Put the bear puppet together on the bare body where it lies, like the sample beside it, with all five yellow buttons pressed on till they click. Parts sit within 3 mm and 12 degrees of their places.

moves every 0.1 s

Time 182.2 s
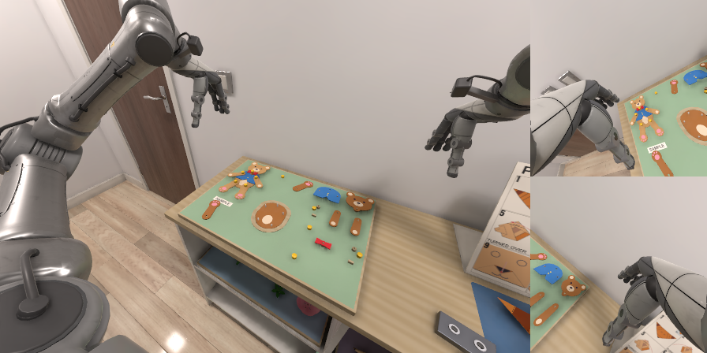C536 R602557344500600500538500592104t509490633i525612635m507613635r489613631e644532254 L466544378500600500462500408104t509510633i525388635m506387635r489387631e391548329 E523536

R500499499 L500499499
hold
Rr500489501
Rr499455493
Ri501500500r499438468
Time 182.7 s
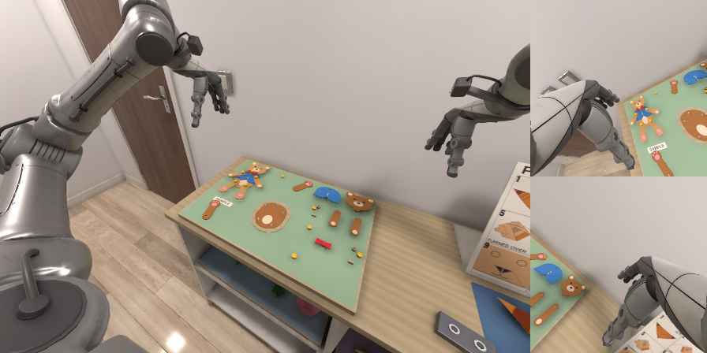C536 R602557344500600500538500592104t509490633i525612635m507613635r488579628e643532254 L466544378500600500462500408104t509510633i525388635m506387635r489387631e391548329 E523536

Rr500449443
Rr500478451 L500499498
hold
Rr501501493
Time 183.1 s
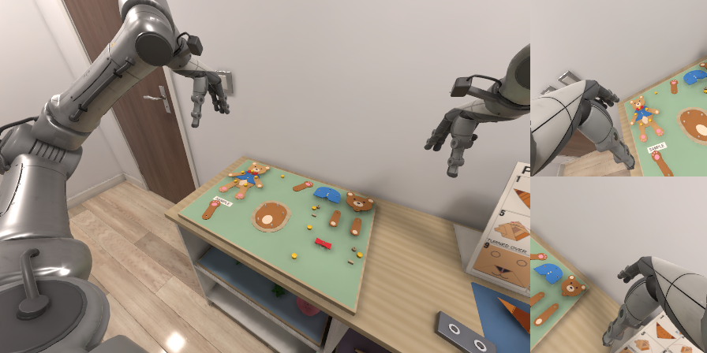C536 R602557344500600500538500592104t509490633i526612635m507613635r488543573e643532254 L466544378500600500462500408104t509510633i525388635m506387635r489387631e391548329 E523536

hold
B500503501
B501512505
B501524511
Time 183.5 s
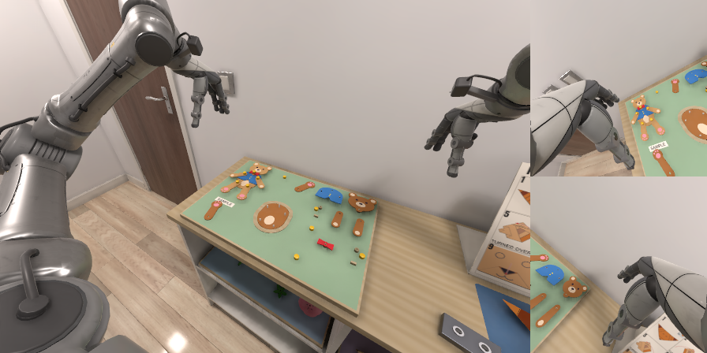C535 R602557344499600500538500592104t509490633i526612635m507613635r489544571e643532254 L466544378499600500462500408104t509510633i525388635m506387635r489387631e391548330 E523536

B502536517
B502547521
B503556525
B503562527
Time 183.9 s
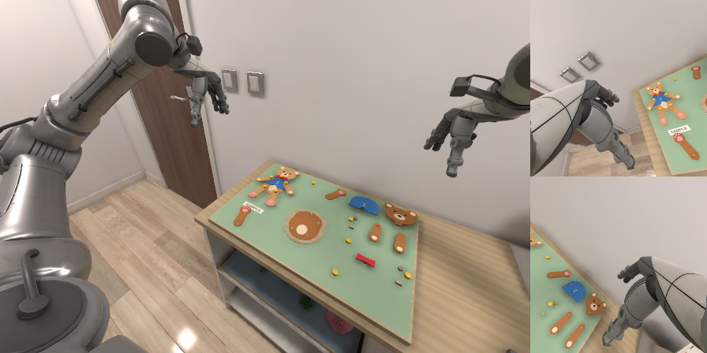C536 R602557344500600500538500592104t509490633i526612635m507613635r489544571e643532254 L466544378500600500462500408104t509510633i525388635m506387635r489387631e390548329 E523536

B503565530
R500499498 B502567531
B502567531
B502564529
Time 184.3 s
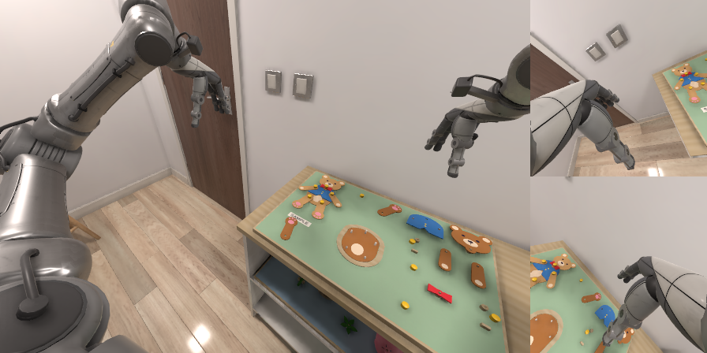C536 R602557344500600500538500592104t509490633i526612635m507613635r489544571e647532251 L466544378500600500462500408104t509510633i525388635m506387635r489387631e395548329 E523536

B503559527
B503552523
B502543519
B501532515
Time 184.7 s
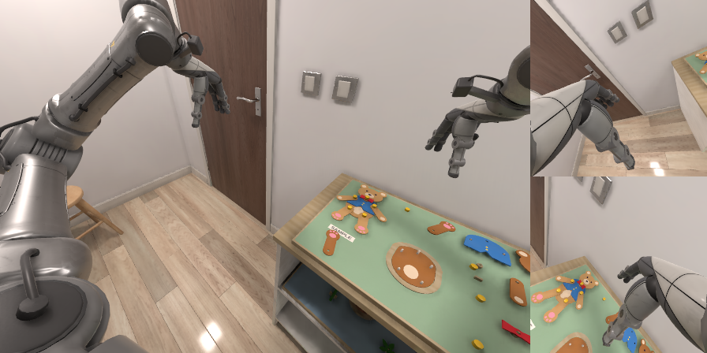C536 R603557344500600499538500592104t509490633i526612635m507613635r489544571e645532253 L467545377500600499462500408104t509510633i525388635m506387635r489387631e392548329 E523536

B501519509
B501508504
hold
hold
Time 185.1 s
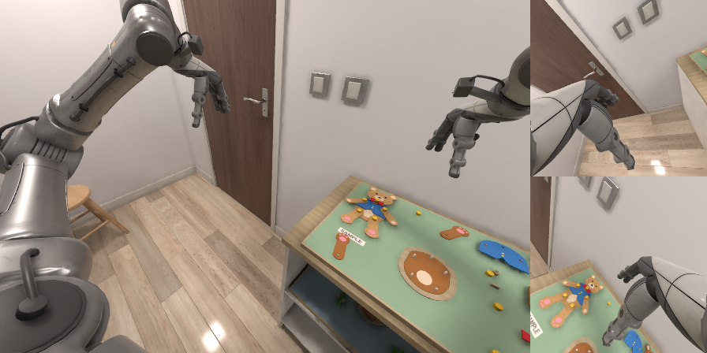C536 R603557344500600500538500592104t509490633i526612635m507613635r489544571e644532254 L467544377500600500462500408104t509510633i525388635m506387635r489387631e391548330 E523536

hold
hold
R499499499 E497500
E481502
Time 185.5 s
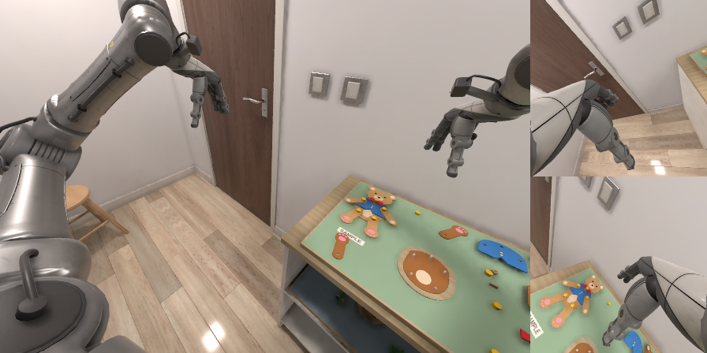C536 R602557344500600500538500593104t509490633i526612635m507613635r489544571e644532255 L465544377500600500462500407104t509510633i525388635m506387635r489387631e391548329 E522536

E452505
E417509
E386513
E365515
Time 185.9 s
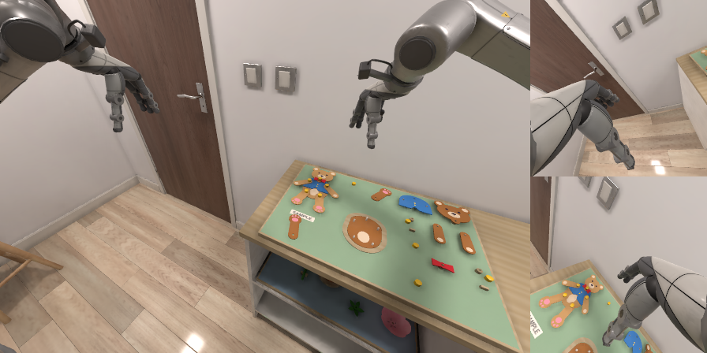C537 R566556367500600500511500599104t509490633i526612635m507613635r489544571e630531292 L426544362500600500489500401104t509510633i525388635m506387635r489387631e366548295 E507537

E358516
E365515
E386513
E419509
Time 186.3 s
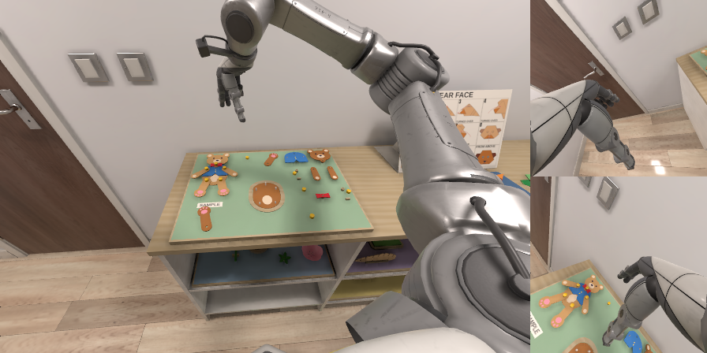C541 R472554378500600500451500587104t509490633i526612635m507613635r489544571e568529354 L360542292500600500549500413104t509510633i525388635m506387635r489387631e351546203 E471541

hold
hold
hold
hold
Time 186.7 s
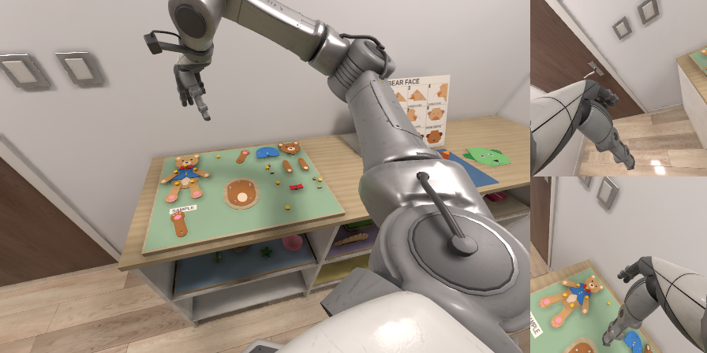C542 R455554374500600500442500582104t509490633i526612635m507613635r489544571e553529360 L354542276500600500558500418104t509510633i525388635m506387635r489387631e355546187 E465542

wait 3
R501500500
R503503503500501500500
R506510511501503499500e504497499
R511518520501505499500e512492497 L502499500
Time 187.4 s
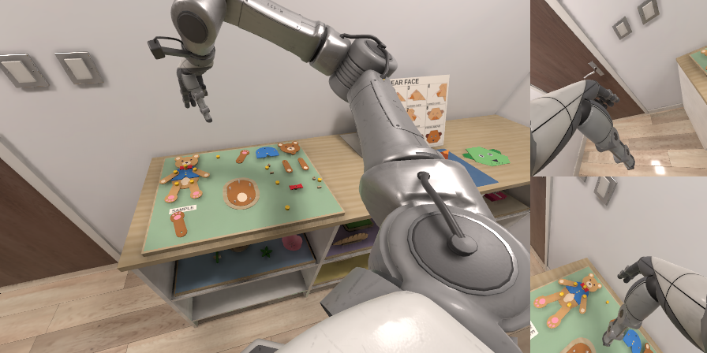C542 R456557377501600501444500583104t509490633i526612635m507613635r489544571e554529360 L354542276500600500558500418104t509510633i525388635m506387635r489387631e355546187 E465542

R518526528501507499500e518489495
R527533535501509499500e523489494
R536537541501511500500e527489492
R546540544501512500500e529489491
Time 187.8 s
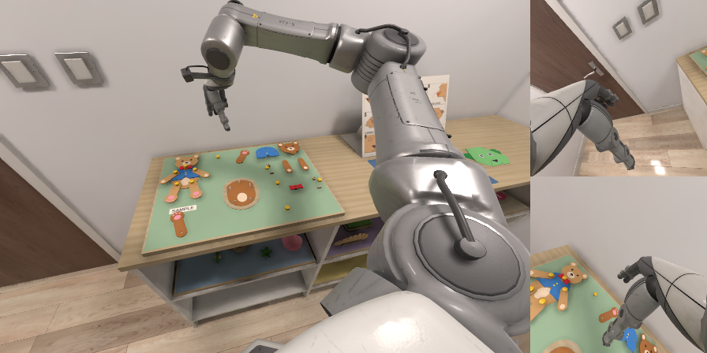C542 R468572393503600501456500590104t509490633i526612635m507613635r489544571e564523358 L354542277500600500558500418104t509510633i525388635m506387635r489387631e355545187 E465542

R554542544501513501500e530489489
R559540541500513501500e530492489
R560537535500512501500e528495489
R557532527500511501500e523496490
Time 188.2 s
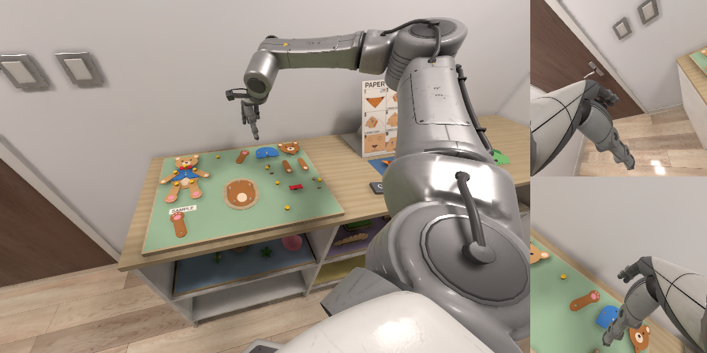C542 R492589409502600501473500596104t509490633i526612635m507613635r489544571e577520353 L354542277500600500558500418104t509510633i525388635m506387635r489387631e355546187 E465542

R549526519500509501500e519497491
R536518512500507501500e512498494
R521510506500504501500e506499497
hold
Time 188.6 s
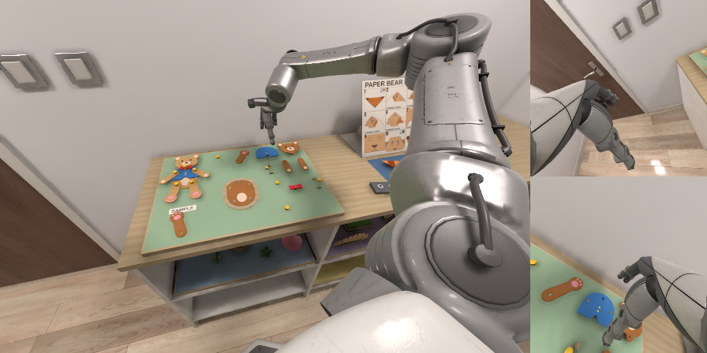C542 R505596414500600500481500598104t509490633i526612635m507613635r489544571e584519349 L354542277500600500558500418104t509510633i525388635m506387635r489387631e354546187 E465542

R501499500
hold
hold
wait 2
R501498498
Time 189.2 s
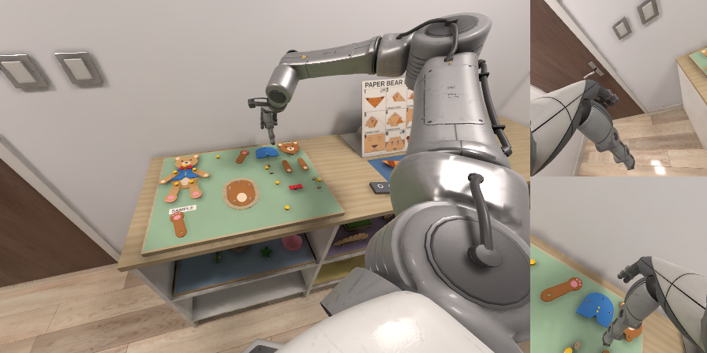C542 R505596414500600500481500598104t509490633i526612635m507613635r489544571e584519349 L354542277500600500558500418104t509510633i525388635m506387635r489387631e354546187 E465542

hold
hold
hold
R500506500t501504501i500498501m500498500
R500514502t501507501i500494501m500494500
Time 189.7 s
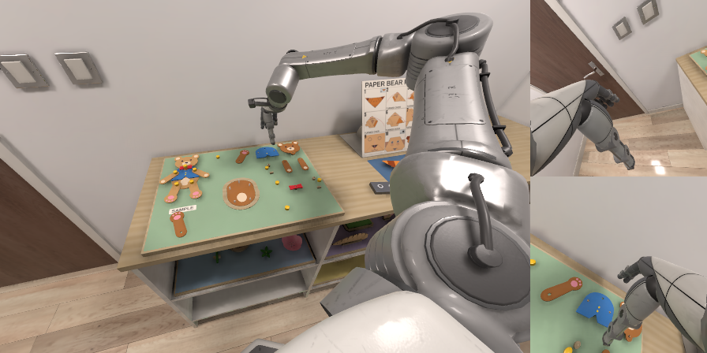C542 R505596414500600500481500598104t509491633i526612635m507612635r489544571e584519349 L354542277500600500558500418104t509510633i525388635m506387635r489387631e354546187 E465542

R499523504t502510500i500491500m500491500
R499528505t502510500i500492499m500490500
R499525504t502509500m500490500
R500517503t501504500i500498499m500495500
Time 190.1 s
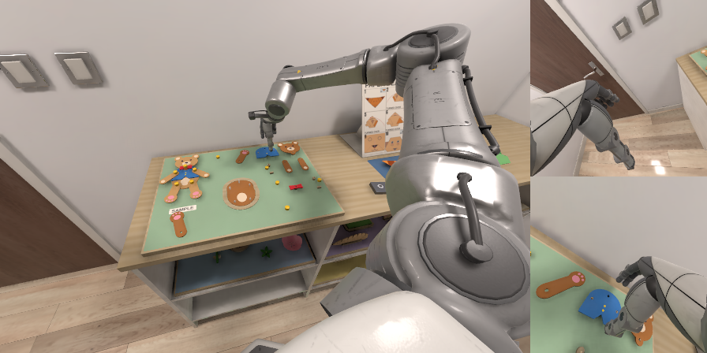C542 R504607416500600500481500598080t511504634i526600635m506600635r489544571e581523352 L354542277500600500558500418104t509510633i525388635m506387635r489387631e355546187 E465542

R500507501t501503500i500496500m500495500
Rt500505500m500498500
Rt501519499i499490500m500491499r500500498
Rt500499500i500498500m500499500r501500500
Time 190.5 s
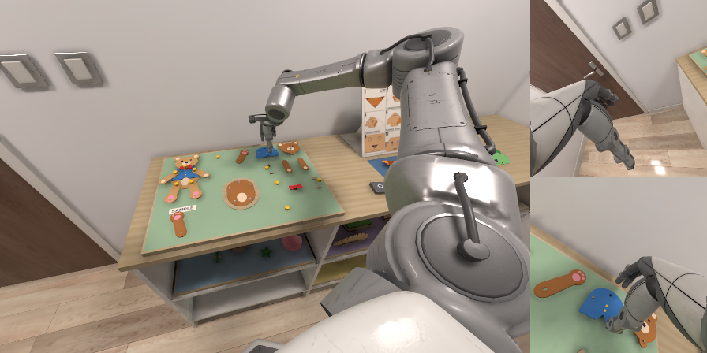C542 R504609416500600500481500598065t512513634i525594635m506594635r489544571e580524353 L354542277500600500558500418104t509510633i525388635m506387635r489387631e354546187 E465542

Rt499494500r500500501
hold
hold
hold
hold
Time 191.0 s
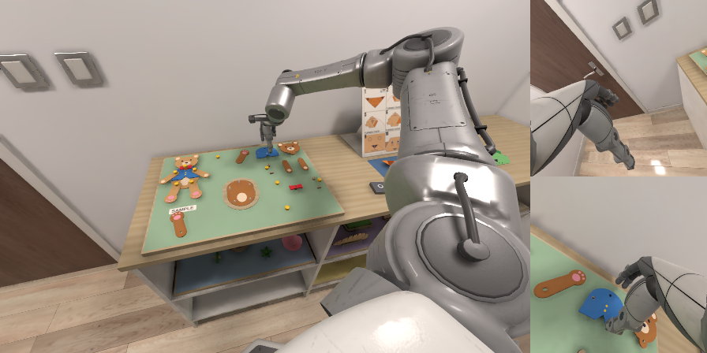C542 R504609416500600500481500598071t511507634i526595635m506595635r489544572e580524353 L354542277500600500558500418104t509510633i525388635m506387635r489387631e355546187 E465542

R499505499t500502500i500499500m500499500
R498510499t500506500i500497500m500497500r500500498
R498513499t500501500i500499500m500499500r501500500
R499513498
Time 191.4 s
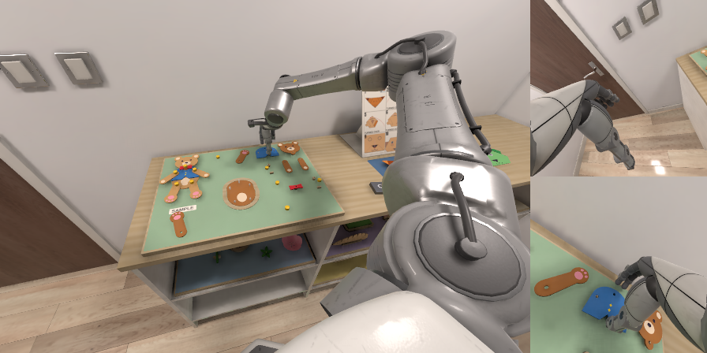C542 R503613416500600500481500598067t512510634i525593635m506593635r489544571e579525354 L354542277500600500558500418104t509510633i525388635m506387635r489387631e355546187 E465542

R500512498r500500501
R500509499
R500505499
hold
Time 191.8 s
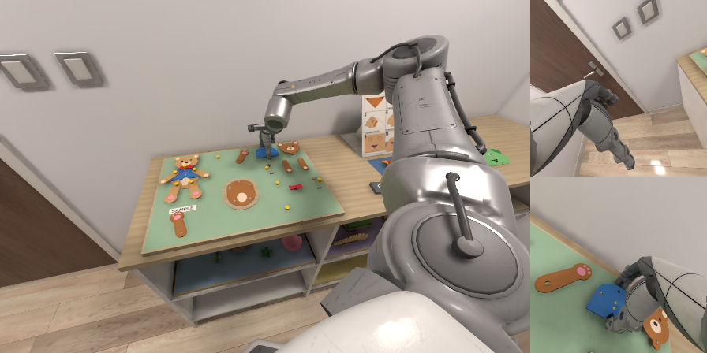C542 R503617416500600500481500598069t512508634i526593635m506594635r489544572e578527354 L354542277500600500558500418104t509510633i525388635m506387635r489387631e355546187 E465542

hold
Rt500501500i500498500m501498500
Rt501504500i500495500m500495500
Ri500495500m500495500
Rt501504500i500495500m500495500
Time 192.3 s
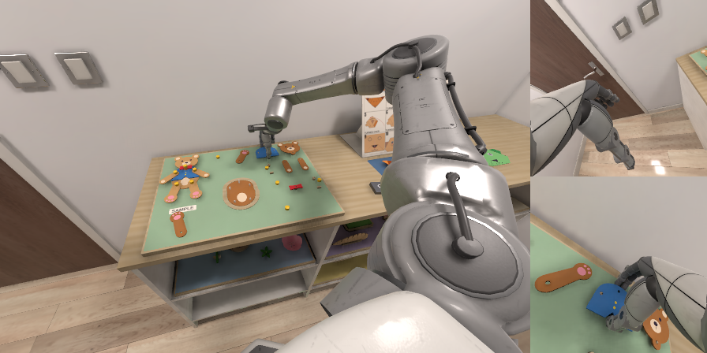C542 R503617416500600500481500598062t512511634i525589635m507590635r489544572e578527354 L354542277500600500558500418104t509510633i525388635m506387635r489387631e355546187 E465542

Rt501504500i500495500m500495500
Rt501504500i500495500m500495500
Rt500499500i500501500m500495500
Rt500502500i500499500m500499500
Rt500507500i500497500m500498500r500500498
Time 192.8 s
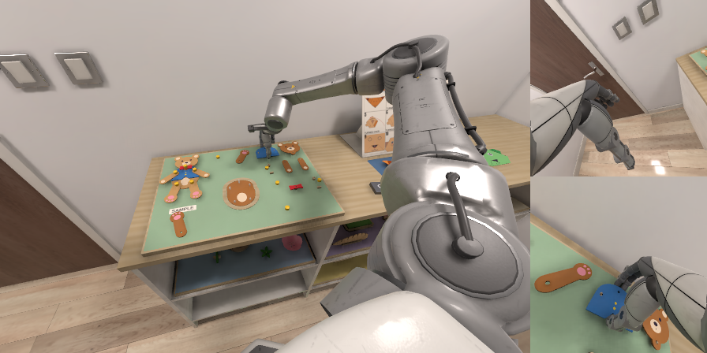C542 R503617416500600500481500598058t512513634i526587635m507587635r489544572e578527354 L354542277500600500558500418104t509510633i525388635m506387635r489387631e355546187 E465542

Rt501509499i500496499m500497499r500500497
Rt500508499i500495499m500496499r500500497
Rt500507499r500500497
Rt500507499i499495500r500500497
